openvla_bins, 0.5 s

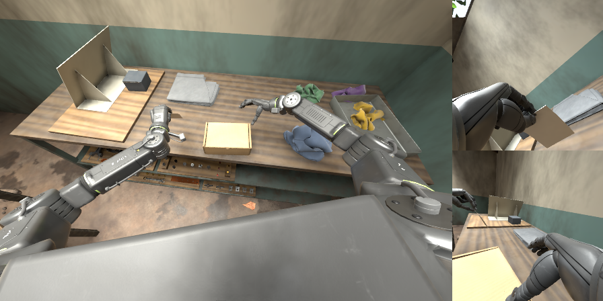R 96 -166 697, -59 52 62, -52 -83 20, 81, tips 13 -10 103, 18 89 104, 4 89 105, -11 90 103, -24 88 86. L -241 -157 634, -9 -27 96, 13 95 28, 0, tips 13 -34 104, 20 -42 105, 5 -44 105, -9 -36 47, -18 -35 43. Base. Head -9 60. Camera 1480, 0 -50 -87

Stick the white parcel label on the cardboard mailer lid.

143 120 130 151 117 152 255 128 128 128 128 128 128 128 128 128 128 128 128 128 128 128 221 129 129 127 137 134 0 128 128 128 128 128 128 128 128 128 128 128 128 128 128 128 128 128 128 128 128
